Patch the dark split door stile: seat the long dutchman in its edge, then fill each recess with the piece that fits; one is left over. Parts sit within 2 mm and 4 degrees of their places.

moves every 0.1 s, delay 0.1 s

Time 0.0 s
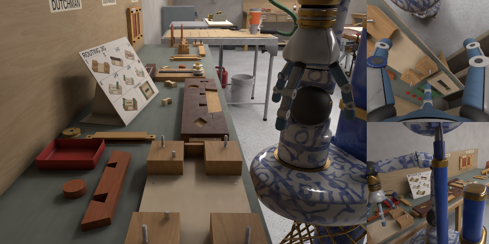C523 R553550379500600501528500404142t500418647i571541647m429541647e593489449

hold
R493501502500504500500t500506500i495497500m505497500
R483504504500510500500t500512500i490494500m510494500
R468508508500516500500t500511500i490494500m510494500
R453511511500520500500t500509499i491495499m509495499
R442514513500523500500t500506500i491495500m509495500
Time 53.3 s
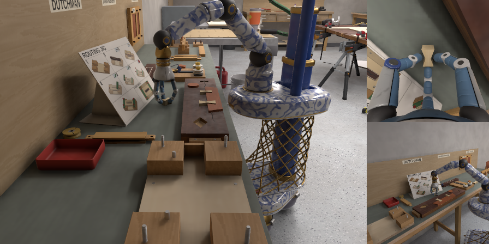C523 R478605554500600500527500404028t500478647i519511647m481511647e545515592

hold
Rt500505500i495497500
Rt500505500i495498500m505497500
Rt500505500i495498500m505497500
Rt500505500i495497500m505497500
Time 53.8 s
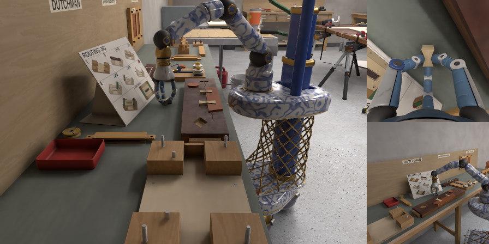C523 R478605554500600500527500404015t500485647i514508647m487508647e545515592

Rt500503499i496498498m504498498
Rt500506497i492495495m508495495
Rt500509494i489493492m512493492
Rt500509495i489493493
hold
Rm510494494
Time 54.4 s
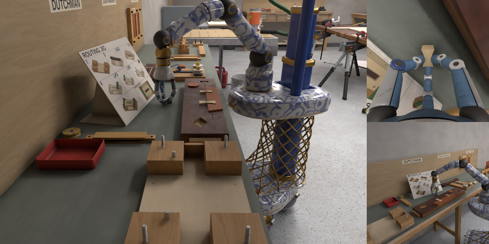C523 R478605554500600500527500404012t500486646i513507646m488507646e545515592

hold
hold
R500492500
R501483501
R506474507501503500500
R511469514501507500500
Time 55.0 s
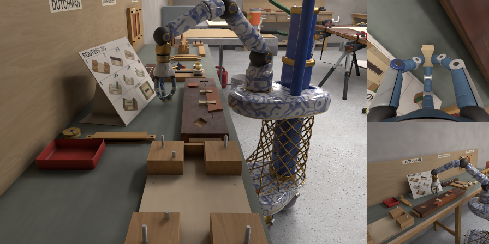C523 R478600555500600500527500404012t500486646i513507646m488507646e546514592

R521469525500512500500
R529473535500516500500
R536478544500519500500
R539484548500521499500
R541488551501523499500
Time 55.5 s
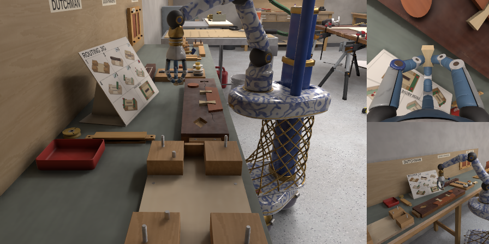C523 R494585574499600500496500400012t500486646i513507646m488507646e566497606

R542492552501523499500
R542496552501522499500
R541499552501522499500
R537505547501520499500
R532511539501516499500
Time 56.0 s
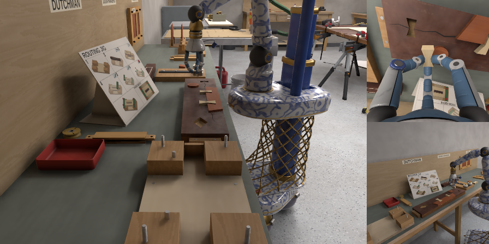C523 R514583599499600500460500408012t500486646i513507646m488507646e585490620

R521517526501512499500
R511518513501507499500
R504513505501504499500
R501505502500501500500
hold
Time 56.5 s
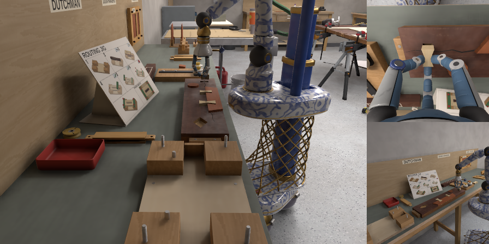C523 R522591608500600501446501416012t500486646i513507646m488507646e592489625

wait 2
R500501500
R499503500
R499504500501501499500
R499504500
R500504499
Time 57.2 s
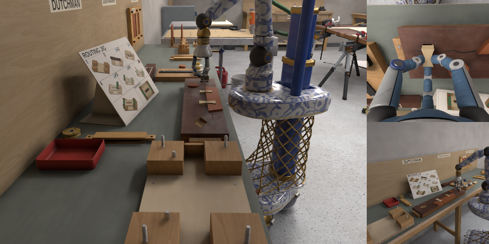C523 R522592608500600501446501416012t500486646i513507646m488507646e591489624

R500503500
R500503500
R500504500
R500504500
R500505500
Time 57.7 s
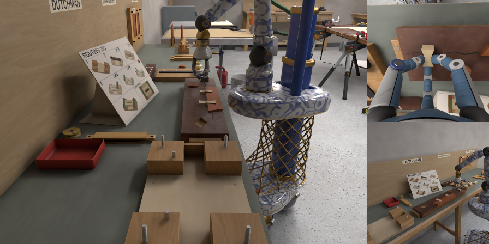C523 R522594608501600502446502416012t500486646i513507646m488507646e589489623

R501506500
R501506500
R500498500t500504498i496496498m506496497
Rt500499500i501500500m501499500
Rt500499500i501500500m499500500
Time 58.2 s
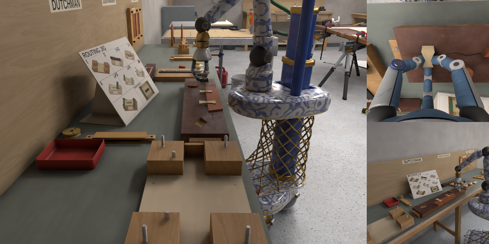C523 R522595608501600502446502416012t500486646i512508646m487507647e588489623

Rt500499500i501501500m499501500
Rt500498500i502501500m498501500
Rt500497500i502501500
R500500500t500496500i503501500m497502500
hold
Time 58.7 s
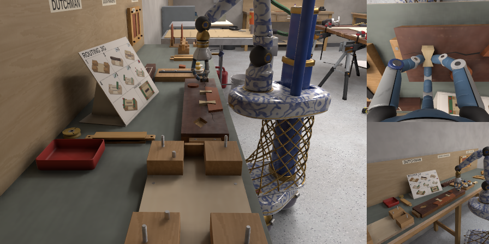C523 R522595608501600502446502416019t500482646i515509646m485509647e589489623

Rt500498500i502501500m497502499
Rt500498500i503501500
Rm498501500
hold
hold
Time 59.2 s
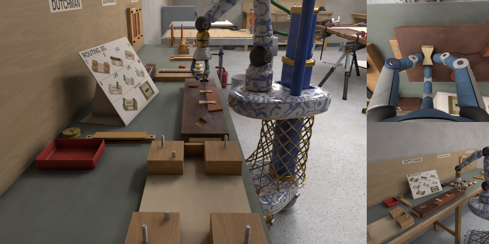C523 R522595608501600502446502416027t500479646i519511646m481511647e589489623

hold
R500492500t500496500i503502500m497502500
R500483502t500491500i508505500m492505500
R498476509500501500500t500486500i512507500m488507500
R496474520500503500500t500486500i512507500m488507500
R492475535500504500500t500491500
R490479549500505500500
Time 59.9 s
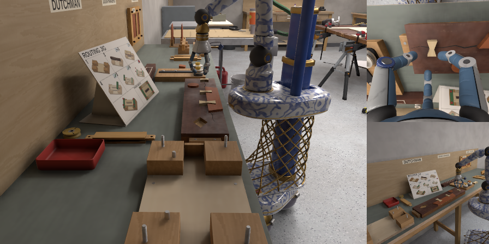C523 R521584614500600501443501418055t500464647i531518646m470518647e594489627

R487484559500507500500
R486488564500508500500
R486491567501508500500
R485493567501508500500
R486496566501509500500
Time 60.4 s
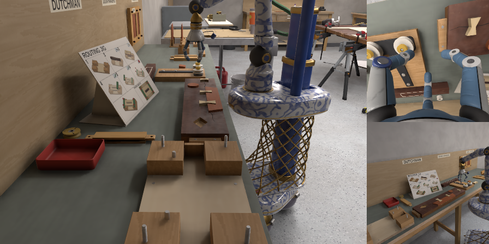C523 R515577643501600500434500425061t500461647i533519646m467519647e590489627

R485497567501510500500
R485499568501510500500
R485501568501510501500
R486503568501510501500
R486505568501510500500
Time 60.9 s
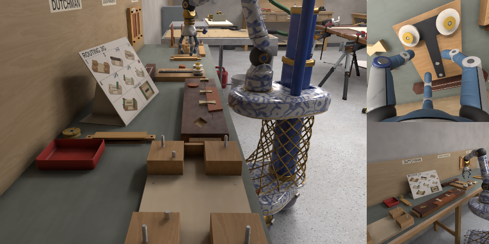C523 R507576682501600499421500439061t500461647i533519646m467519647e565495632

R485510566501509500500
R486514565501508501500
R488519558501508501500
R489524549501508501500
R491528537501507501500
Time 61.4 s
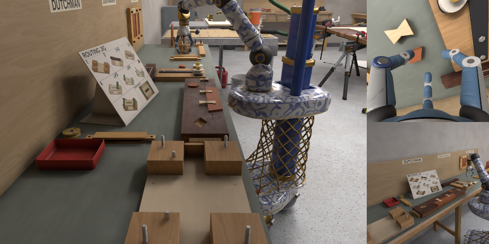C523 R501582715501600499413501451061t500461647i533519646m467519647e546511651

R494531526501506501500
R496531515501504501500e488517510
R497526506500502501500
R499516502
R500507501
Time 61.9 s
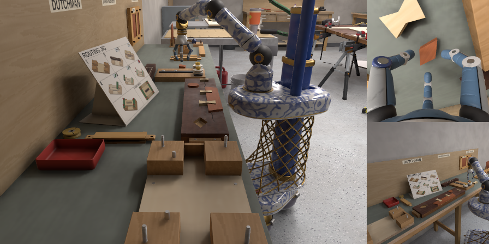C523 R498597725500600499409500458061t500461647i533519646m467519647e540519657

hold
hold
hold
R500509500501501500500
R500517499
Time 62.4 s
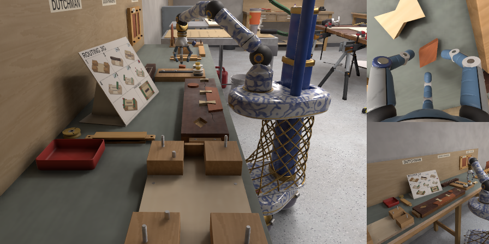C523 R498598725500600500409500458061t500461647i533519646m467519647e540519657

R499518499
R500514500
R500508500
hold
hold
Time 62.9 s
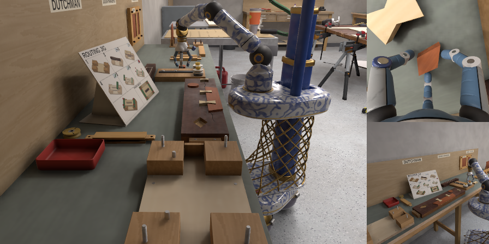C523 R498605725500600500409500459061t500461647i533519646m467519647e539521657

Rt500503500i498499500m503498500
Rt500505500i496498500m504497500
Rt500505500m505497500
Rt500505500i496498500m505497500
Rt500505500i496498500m505497500
Rt500505500i496498500m505497500
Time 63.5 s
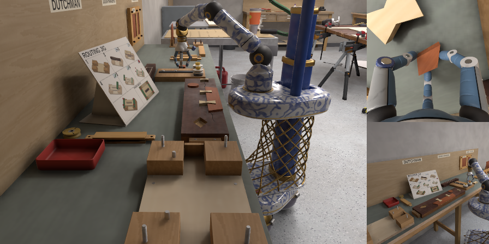C523 R498605725500600500409500459050t500467647i529517646m472516647e539521657

Rt500501500i499500500m501499500
Rt500504499i495497499m505497498
Rt500507497i491494497m510494496
Rt500509497i489493496m512493495
Rt500509497
Rm509494496
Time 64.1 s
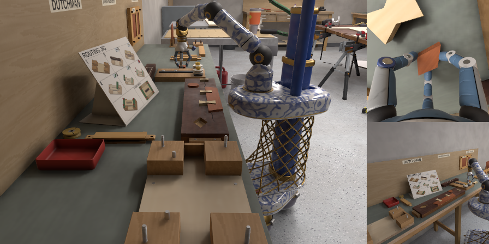C523 R498605725500600500409500459045t500469646i527516646m475515646e539521657

Ri491493497
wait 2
R500492500
R500482499
R501473496i492493497m508493497
R501468492500501499500
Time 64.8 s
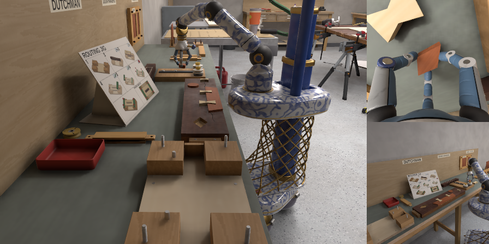C523 R498602725500600500409500459044t500469646i527516646m475515646e540520657

R501467486
R501469480500502500500
R502473472500502500500
R503475465499503500500
R503478458499503500500i492492497m507493498e515478469
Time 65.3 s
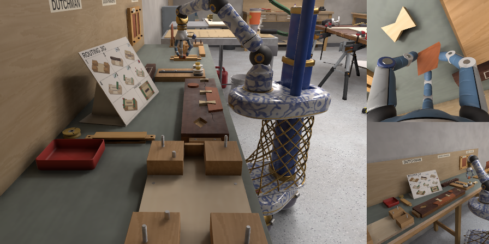C523 R498585716500600501408501461045t500469647i527516646m475515646e545511649

R503481451499503500500
R503484444500503499500
R504487441500503499500
R505491437499504499500
R505494434499504500500
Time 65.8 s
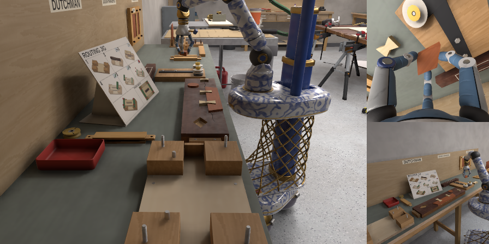C523 R500576689500600501406500467045t500468647i527516646m475514646e557499632

R504496433499504500500i493491497
R504498433499504499500
R504500432499504499500
R505502432499504500500
R505503433499504500500
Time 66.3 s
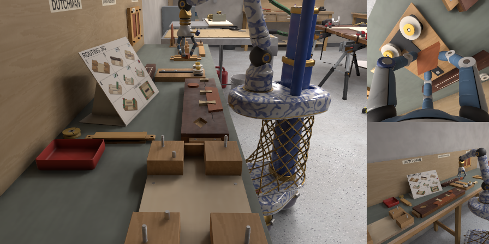C523 R502574654500600501403500474045t500468647i527515646m475514646e575491624

R505504434499504499500
R504505433499504499500
R504505433499504500500
R504505433499504500500
R505506433499504500500
